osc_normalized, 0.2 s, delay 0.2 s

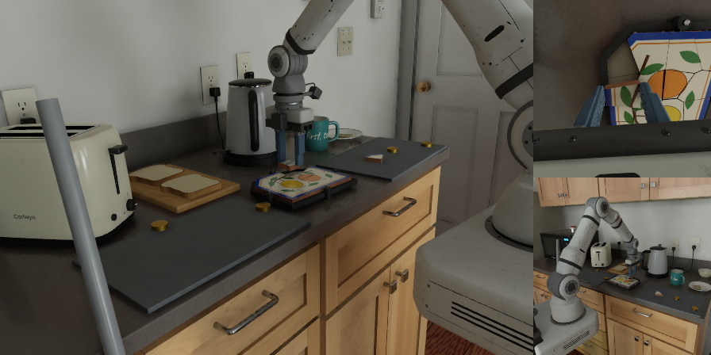R 594 50 58, 0 0 -100, -99 -12 0, 44. Base. Camera -167 722 351, 75 -59 -32, -63 -78 -4

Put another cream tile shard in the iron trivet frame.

[0.002, -0.001, -0.042, 0.000, 0.000, 0.000, 0.30, 0.000, 0.000, 0.000]
